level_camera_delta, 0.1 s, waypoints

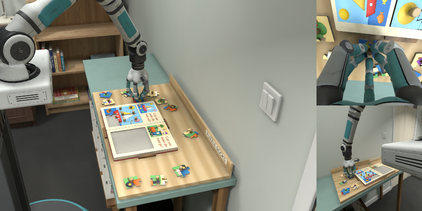R -85 862 1483, 0 100 0, -85 0 53, 21, tips 0 -19 146, 17 -6 147, 11 15 147, -11 15 146, -18 -5 146. Base. Camera 911, 1 53 85, 100 -1 0

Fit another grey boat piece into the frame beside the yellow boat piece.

R501507500500500500493t500504500i495502500m497496500r503496500l505501500 B500500500
